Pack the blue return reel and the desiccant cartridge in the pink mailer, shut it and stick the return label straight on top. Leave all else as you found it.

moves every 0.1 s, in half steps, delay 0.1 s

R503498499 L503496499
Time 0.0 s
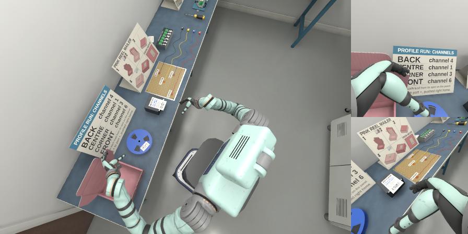C569 R512739353429561465492542590081t513490603i518589604m503590605e602750353 L422722278518563575598489485081t513510603i518411604m503411605e468730185

R503504499 L503502499e495492489
R503518499e502512511 L503518499e489484473
R502534501e505524518 L500536500e486488467
R500546500e506534516 L500546500e487496470
R500548500e507536514 L500548500e488502475
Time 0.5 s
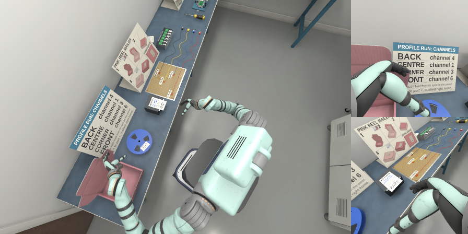C569 R512745353429561465492542590081t513490603i518589604m503590605e603753354 L422728278518564575598489485081t513510603i518411604m503411605e466728180

R503544499e490562479 L503542499e489504481
R503542499498500499500e478578457 L504536498500500500500e488504482
R502544501e480566472 L504530498e488502485
R500536500499500497500e483548501 L504520498e486494486
R502518501e487526508 Le489482488
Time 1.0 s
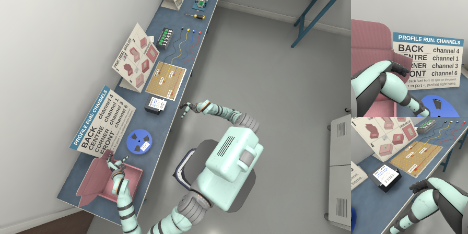C569 R512759353430562465493543590081t513490603i518589604m503590605e601769350 L422740278518564575598489486081t513510603i518411604m503411605e463729175

hold
hold
hold
hold
hold
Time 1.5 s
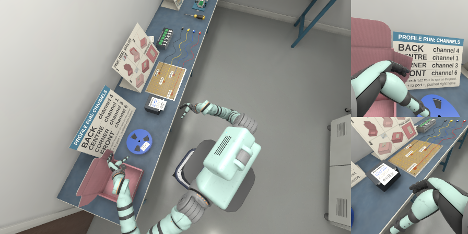C569 R512760353430562465493543590081t513490603i518589604m503590605e600772351 L422740278518564575598489485081t513510603i518411604m503411605e462726173

R497498501502496501500
R488498504511486502500e503488517
R477496509522474503500e508476534
R468494515537462505500e514464548
R461492522552452508500e517454557
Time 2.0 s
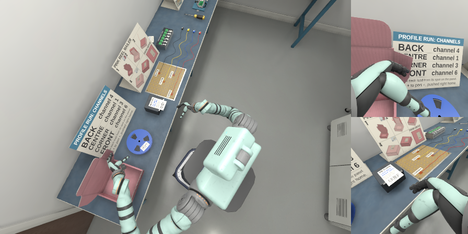C569 R508760354434566463479532592081t513490603i518589604m503590605e601770355 L422740278518564575598489485081t513510603i518411604m503411605e462726173

R459490530564446509500e520446561
R461486537570444510500e521440559
R470484538570450510500e522442550
R479484536564458509500e518448538
R487486527549468506500e513460528
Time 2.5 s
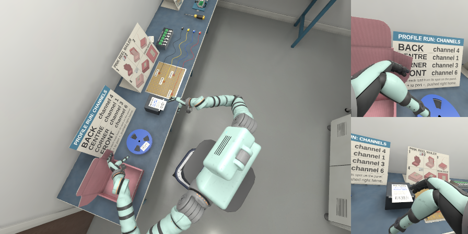C569 R497758363444580479437476574081t513490603i518589604m503590605e605755371 L422740278518564575598489485081t513510603i518411604m503411605e462726173

R495492516529482503500e507478514
Re502494504
hold
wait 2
R503496499502500501500
hold
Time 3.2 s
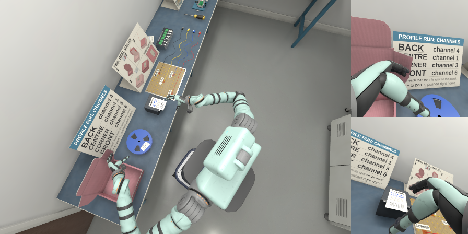C569 R496757367445582487430462560081t513490603i518589604m503590605e607750374 L422740278518564575598489485081t513510603i518411604m503411605e462726173

L505502503499502504500
L516520515493510514500
L535546535485520531500
L556562556479530546500e494554539
L574558573479538558500e495562552
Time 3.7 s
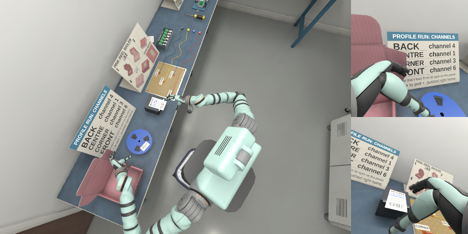C569 R496757367445582488430462560081t513490603i518589604m503590605e607750374 L426746282516570570598500478081t513510603i518411604m503411605e462731176

L584542577484540561500e497560555
L578522563490534551500e500548548
R501498498 L553508540495520533500e501530532
L523500515500508514500e500512514
Le501502503
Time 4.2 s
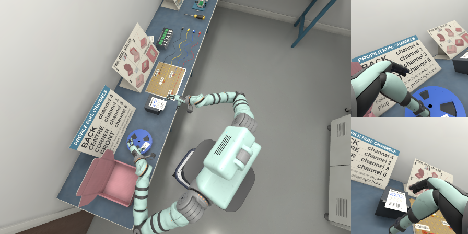C569 R496757367444582488430462560081t513490603i518589604m503590605e607750374 L443757299498582557577537449081t513510603i518411604m503410605e461745188

hold
hold
hold
hold
L501496498
L502494497
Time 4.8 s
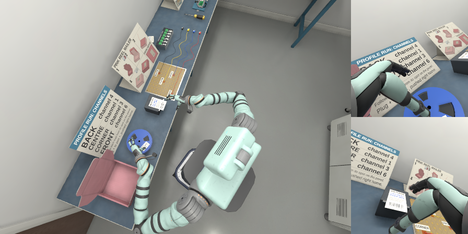C569 R496757367444582488430462560081t513490603i518589604m503590605e607750374 L444757299498582557576538448081t513510603i518411604m503410605e461745189

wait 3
Rt500499500i500501500
Rt500495498i500506497m500503498
Rt500488494i500514492m500510494
Rt499484490i500519488m500515491
Rt499484488i500518487m500515490
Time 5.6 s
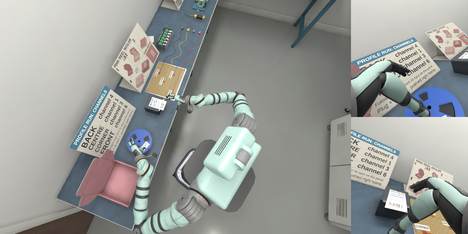C569 R496757367444582488430462560081t512482600i518595602m503595602e607750374 L444757299498582557577538448081t513510603i518411604m503410605e461745188

Rm500512491
Rm500508493
Rt501498497
hold
Rt501499499 Lt500501500i500499500
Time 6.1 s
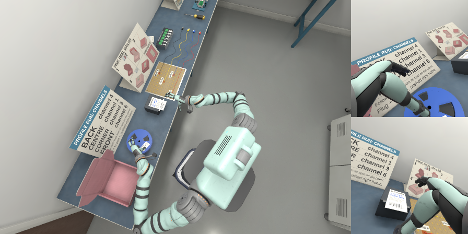C569 R496757367444582488430462560081t512469589i518610590m503610591e607750374 L444757299498582557577538448081t513510603i518411604m503410605e461745188

Lt500505498i500494497m500497498
Lt498512493i500486492m500490494
Lt499516489i500481487m500486491
Lt499516488m500485490
Li500490491
Li500495495m500492494
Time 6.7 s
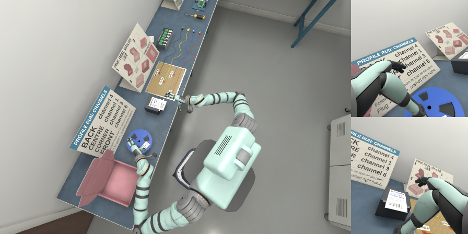C569 R496757367444582488430462560081t513469589i518610590m503611590e607750374 L444757299498582557577538448081t512526594i518395595m503398597e461745188

Lt501502498m500495496
hold
R489504488498498496500 L497502498496502499500t501501499
R460516466499496487500 L486514496486502496500
R438524449499494480500 L476526493481502492500
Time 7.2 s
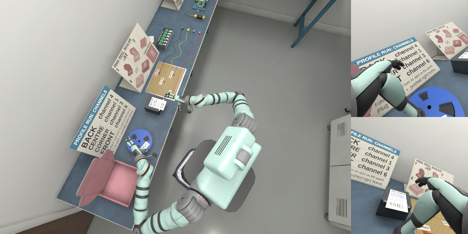C569 R495758366446583487429463560081t513469589i518610590m503611590e605750374 L444757299498583556576538447081t512531589i518390590m503390591e461744188

R429526444498492477500 L471528493479502491500
R430526442498492477500 L471528493479502491500
R433526441497492479500 L474528492479502491500
R433526441497492479500 L477526492479502491500
R434526444497492479500e400490477 L477526495479502491500
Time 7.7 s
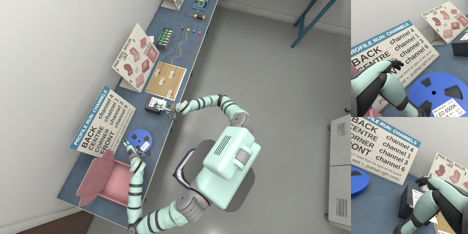C569 R477766351464592482419479555081t513469589i518610590m503611590e578754371 L436766297506592540578520440081t513531589i518390590m503389591e456737191

R435528445499492480500 L476528493481502492500
R438530449499494483500 L477530495484500495500
R441530451499496487500 L479532496486500496500
R447532453498496492500 L482534495491500496500
R449534457499498494500 L482534495492500497500
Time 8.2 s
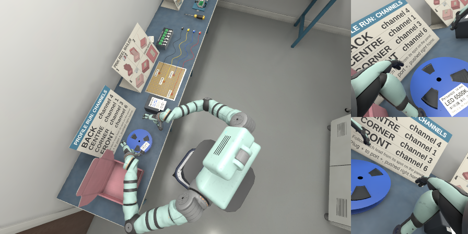C569 R459775336483596479414495550081t513469589i518610590m503611590e554752362 L430775295513596524578505437081t513531589i518390590m503389591e452735195

R451536458499498494500 L483536493492502497500
R462528467501498496500 L486528496
R484512485 L494512498497500501500
R499500497499500502500
hold
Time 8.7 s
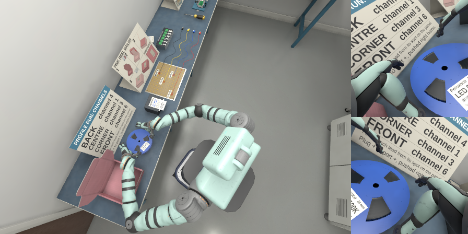C569 R448784326489597479413500548081t513469589i518610590m503611590e543751352 L425784293516597518577499437081t513531589i518390590m503389591e453737197

hold
hold
hold
R502494501
hold
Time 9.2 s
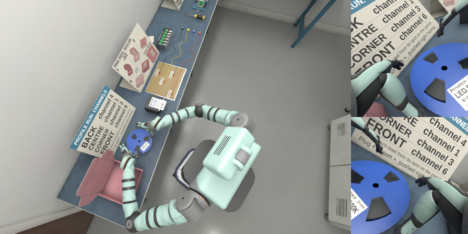C569 R448784327488597478413500548081t513469589i518610590m503611590e543751353 L425784293516597518577499437081t513531589i518390590m503389591e453737198

hold
R504496501
hold
R503498499t500502502i500496503m500498502 L503498499t500498502i500503502m500502502
R503512499t500507507i500491507m500492507 L503512499t500493506i500508506m500508506
R503526499t500511509i500487509m500488509 L503526502t500489509i500512509m500512509
R502532501t500510508i500487509m500488509 L505532503t500490508i500511509m500512509
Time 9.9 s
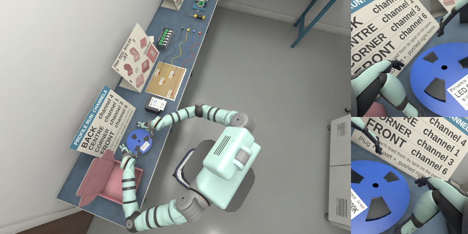C569 R448785327488597478413500548081t513471591i518607593m503609592e543751352 L425785293516597518577500437081t513529591i518393592m503392593e453737198

R501530498t500508505i500493505m500489508 L505530503t500492505i500511507m500511507
R500520493i500495503m500495503 L508520506i500507504m500505504
R498510489t500505502i500499500m500495502 L509508508t500495502m500504502
R498502489t500504502i500497501m500498500 L511502509t500496502m500501500
R498502489t501498498i501495502m500497501 L512502510t501502499i501504501m500502500
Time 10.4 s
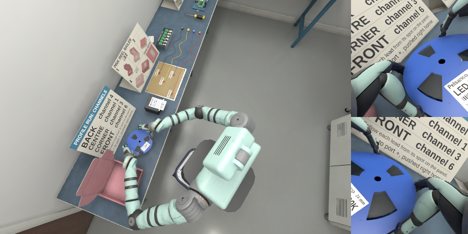C569 R447791326488597479413500549081t512482600i516596600m503596602e543753350 L426792294515597519578500437081t512518599i517406601m503404602e455741199

R497502491t503499499i502492504m500495502 Lt503501499i502507503m500504501
Rt504502500i503491504 Lt505497500i503509503m500504501
Ri503493503 L508502506t505495502i503506503
hold
Lt506497501
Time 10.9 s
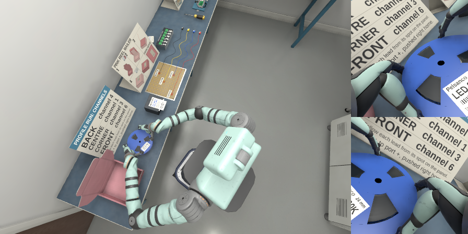C569 R447791325487597479413499549081t508482598i514594601m503594603e543753350 L426792295514597519578501437081t509518598i515407602m503405602e455742200

hold
hold
R500480493e491486503 L508482506t504498501i503508503m500504501
R500460493 L508460506
R506444492 L513442506
R515436488 L522436503
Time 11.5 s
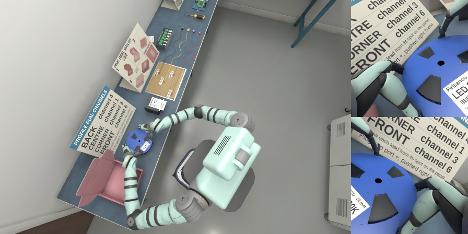C569 R447787325488597479413500549081t508482598i514594601m503591604e542752351 L426787295515597518578500437081t508517599i514407602m503408603e454740199

R527430484500502500500 L533430498500504500500
R538426482 L543426497500506500500
R543426483500502500500t507503502m500499500 L547426498
R540432483 L544432498500506500500
R525456488e494490506 L530456498
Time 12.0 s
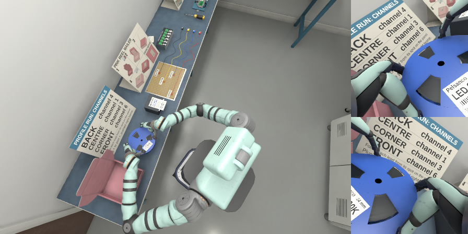C569 R456769323487597479414499551081t508482599i514594601m503591604e544751354 L434769293515597518577500436081t507517599i514408602m503409603e451731196

R508482491499500497500e492490504 L515482503
L508494506
hold
B500501501
B499508507
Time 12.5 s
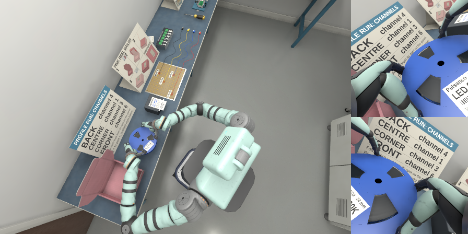C569 R457765322488597479414500552081t508482599i514594601m503590604e544749355 L436766293516597518576500435081t508517599i514408602m503409603e450728195

B498520519
B496534533
B495546544
B493554551
B492558555
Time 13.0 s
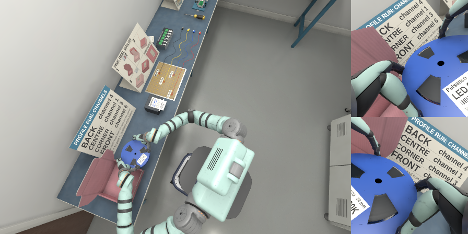C569 R443765296490597477409500542081t508482599i514594601m503590604e528749341 L425766264513597519583500444081t508517599i514408602m503409603e450728172

B492558556
B493555553
B494547546
B496537536
B497524523
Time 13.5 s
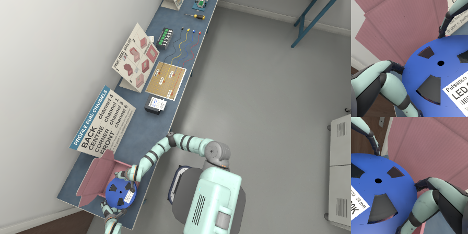C569 R426765247494597477403500525081t508482599i514594601m503590604e499749305 L414766213510597522591500459081t508517599i514408602m503409603e456728125

Rt507504501i503495502 B499510510
hold
hold
hold
hold
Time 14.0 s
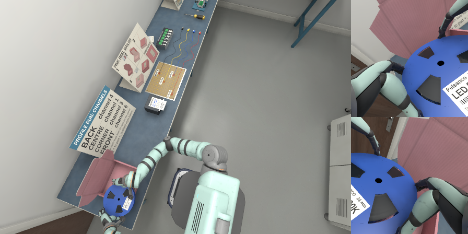C569 R424765239495597476402500520081t508483599i514594601m503590604e494750297 L413766204509597522593500463081t508517599i514407602m503409603e458728115

hold
hold
hold
hold
R496502528499500502500 L500502543
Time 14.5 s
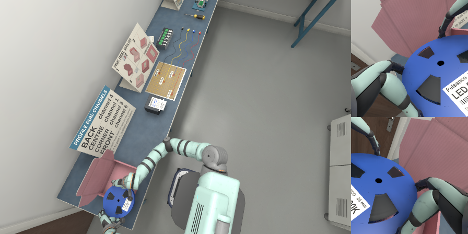C569 R423765237495597476402500520081t508483599i514594601m503590604e494749297 L413766202509597522593500464081t508517599i514407602m503409603e458728115

R490510556499502502500 L492508574500504500500
R486514565500502500500t509502502 L489512586500506500500
R485514567500502500500 L489512589500506500500
R486512565500502500500 L490512587502506501500
R489510557500502500500 L494510582502506501500
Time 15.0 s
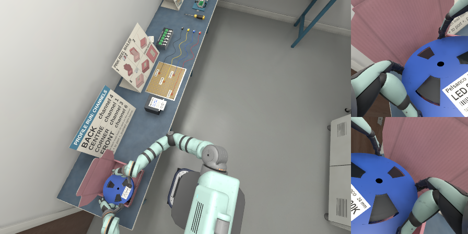C569 R419769254494597476403500523081t507482599i513594601m503590604e498750305 L408770220510597522592499461081t506517598i513407602m503409603e451734129

R493506532t505502501i504492503 L500502555
hold
hold
R502494487
R501496488 L509498508
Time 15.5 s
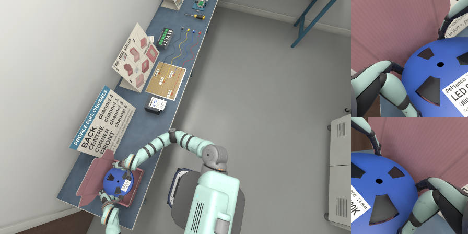C569 R418771261494597476403500524081t506482598i512593601m502590604e501750310 L407771228510597522592500460081t506517598i512407602m503409603e449736138

R500508486 L506510506
R498524482 L505524503
R498542484 L507542504
R502554487t508502502i505494503 L507554507
R502550489 L509550508
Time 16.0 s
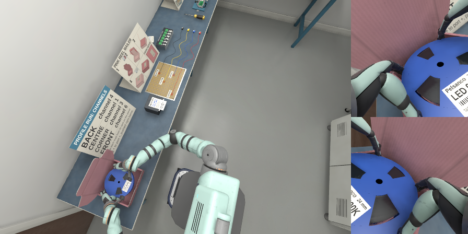C569 R418779260494597476403500524081t505482598i512593601m502590604e502752308 L406779227510597522592500460081t506517598i512407602m503409603e450739138

R502538489 L508538510
R502530489 L508530510
R502524489 L508524510
R501516488 L508516510
R501508488 L508508510
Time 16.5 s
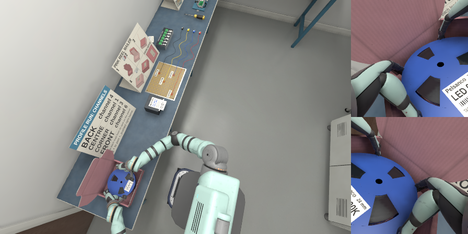C569 R418789260494597476403500524081t506482599i512593601m502590604e505756307 L406789227510597522592500460081t506517598i512407602m503409603e453745139

hold
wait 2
R501496491t507502501i503495502m501502499 Lt507499502i503505502m501498500
Rt510496498i503503498m501508496 L506494509t509505498i503497498m501492496
R502496494t509491495i503511493m501515492 L506494506t509509495i503488493m501487493
R502494494t507490494i503513492 L505494503t507510494i504486491
